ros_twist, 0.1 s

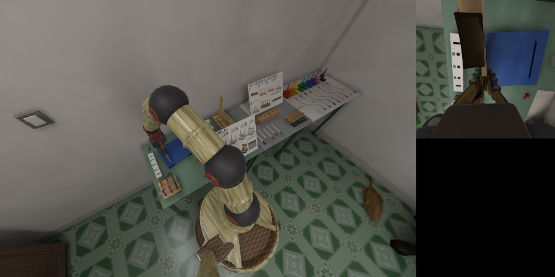R 612 124 109, 1 1 -100, 6 -100 -1, 5. Camera 38 152 969, 46 -33 -82, -58 -82 0

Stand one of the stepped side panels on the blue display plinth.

twist: {linear: {x: 0.000, y: -0.001, z: 0.000}, angular: {x: 0.00, y: 0.00, z: 0.00}}
gripper: {position: 0.000}
